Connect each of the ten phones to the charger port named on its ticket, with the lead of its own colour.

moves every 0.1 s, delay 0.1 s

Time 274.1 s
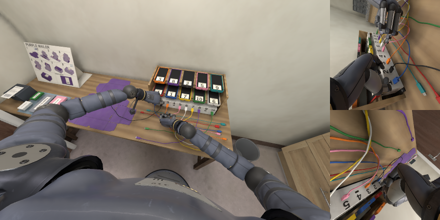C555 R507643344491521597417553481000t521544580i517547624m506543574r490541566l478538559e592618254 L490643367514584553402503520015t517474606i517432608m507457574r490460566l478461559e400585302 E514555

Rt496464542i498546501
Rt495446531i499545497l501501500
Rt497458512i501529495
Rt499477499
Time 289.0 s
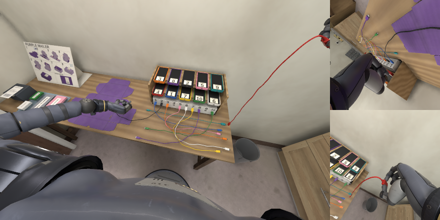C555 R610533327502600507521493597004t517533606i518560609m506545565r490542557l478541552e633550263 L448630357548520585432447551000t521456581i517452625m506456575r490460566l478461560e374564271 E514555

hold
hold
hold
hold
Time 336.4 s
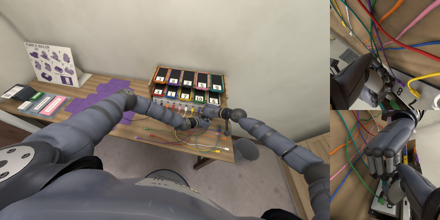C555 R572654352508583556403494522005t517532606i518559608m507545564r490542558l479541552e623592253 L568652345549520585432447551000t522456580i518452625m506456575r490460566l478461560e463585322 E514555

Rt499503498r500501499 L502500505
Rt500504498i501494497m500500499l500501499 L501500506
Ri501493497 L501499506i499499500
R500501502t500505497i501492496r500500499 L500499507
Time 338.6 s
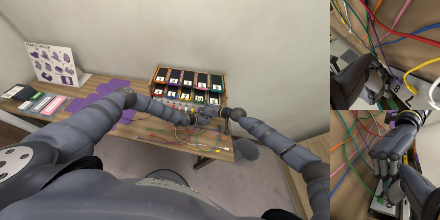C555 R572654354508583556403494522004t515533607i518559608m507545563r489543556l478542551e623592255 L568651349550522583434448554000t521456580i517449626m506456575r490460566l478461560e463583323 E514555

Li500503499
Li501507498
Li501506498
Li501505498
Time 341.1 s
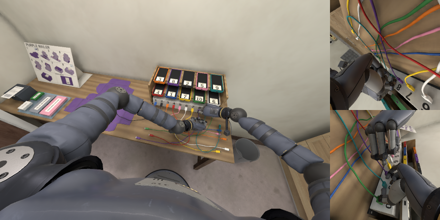C555 R572653352508583556403494522019t517523606i517569608m507544569r490541561l479540555e624592253 L558649338549520585432447551000t521456581i518454624m506456575r490460566l478461560e453583323 E514555

R506483493m500499503r500500502 L458475484i500498501
R511479489t500503500r500500502l500500502 L453479487
R510476481l501500502 L450481488
R505476473t499501500 L450481487
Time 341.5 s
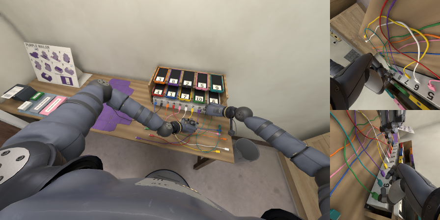C555 R574647349508583556403494522016t518525606i517568608m507543574r490541565l478539558e627588250 L541639331549520585432447551000t521456581i518453624m506456575r490460566l478461560e437576325 E514555

R498478467 L450481487e451483489
R493482462 L451482488e451481486
R491487458 L454483489
R490490456 L459485490e452490474
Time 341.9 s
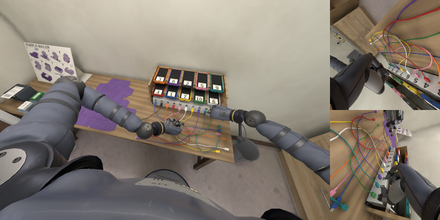C555 R575637336508582556403494522015t517526606i517568608m507543574r490541566l479539560e634581239 L520631326549520585432447551000t521456581i518453624m506456575r490460566l478461560e416568320 E514555

R490493457 L469488492e460495474
R491496461 L479492495
R493498471 L490496498
R496499482
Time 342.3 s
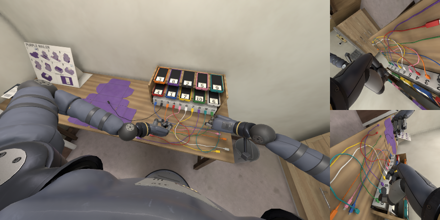C555 R571634318508582556403494522015t517526606i517568608m507543574r490541566l479539560e639576227 L506626322549520585432447551000t521456581i518453624m506456575r490460566l478461560e399565311 E514555

R498500492 L500501501
hold
hold
hold
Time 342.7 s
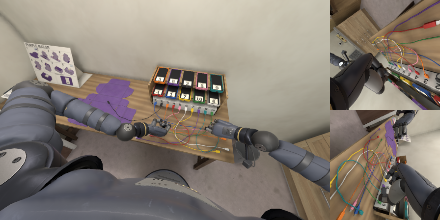C555 R569634313508583556403494522015t517526606i517568608m507543574r490541566l479539560e639574224 L505626322549520585432447551000t521456581i518453624m506456575r490460566l478461560e398565309 E514555

R500499499 L500499500
R501495500e501492501 L501494500e501495501
R500488500e501485501 L501487500e501488501
R500484500e500483500 L500484500e501484500
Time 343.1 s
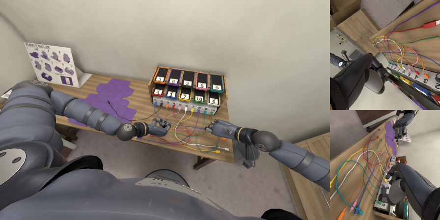C555 R569634313507583556403494522015t517526606i517568608m507543574r490541566l479539560e639574224 L505626322548520585432447551000t521456581i518453624m506456575r490460566l478461560e398564310 E514555

R499487499e500486500 L499487499e500487500
R500494500e500493501
Re500499500 L500499500
hold
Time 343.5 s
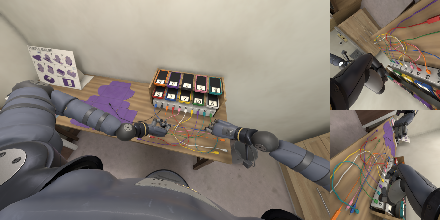C555 R570634313508583556403494522015t517526606i517568608m507543574r490541566l479539560e639573225 L505626322549520585432447551000t521456581i518453624m506456575r490460566l478461560e398565310 E514555

hold
hold
B501500500
B511500501
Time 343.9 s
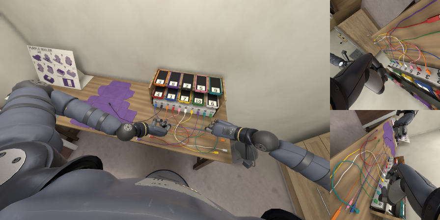C555 R570634313507583556403494522015t517526606i517568608m507543574r490541566l479539560e639574224 L505626322549520585432447551000t521456581i518453624m506456575r490460566l478461560e398564310 E514555

B526500503
B540500504
B546500505
B544500506
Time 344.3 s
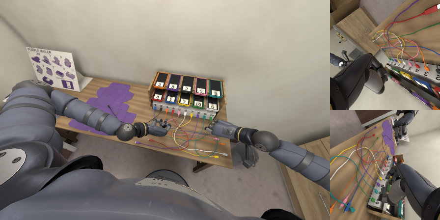C555 R570633313508582556403494522015t517526606i517568608m507543574r490541566l479539560e640574226 L505625322549520585432447551000t521456581i518453624m506456575r490460566l478461560e399565311 E514555

B533500505
B516500502
hold
hold
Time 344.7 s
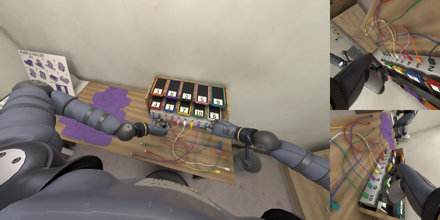C555 R569634312507583555403494522015t517526606i517568608m507543574r490541566l479539560e639573222 L505626321549521585432448552000t521456581i518453624m506456575r490460566l478461560e398564308 E514555

hold
hold
hold
hold
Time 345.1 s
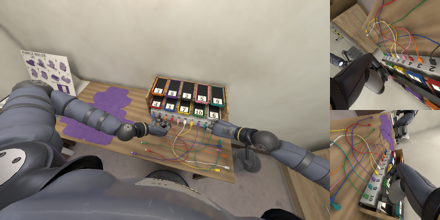C555 R570634313508583556403494522015t517526606i517568608m507543574r490541566l479539560e639574225 L505626322549520585432447551000t521456581i518453624m506456575r490460566l478461560e398565310 E514555

hold
hold
hold
hold
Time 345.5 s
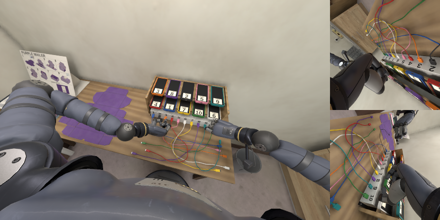C555 R570634313508583556403494522015t517526606i517568608m507543574r490541566l479539560e639574225 L505626322549520585432447551000t521456581i518453624m506456575r490460566l478461560e398565310 E514555

Lt500500501i499497501
Lt499501515i498484504
Lt497517536i497464504
Lt495545540i498452499
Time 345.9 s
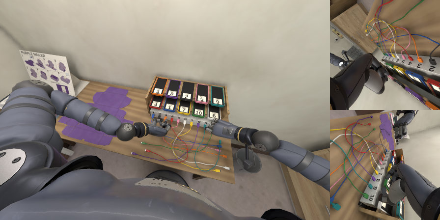C555 R570634313507583556403494522015t517526606i517568608m507543574r490541566l479539560e639574224 L505626322549520585432447551000t521456585i517447626m506456575r490460566l478461560e398564310 E514555

Lt496549525i500459495l501500500
Lt497538506
Lt499518499
Li500494498
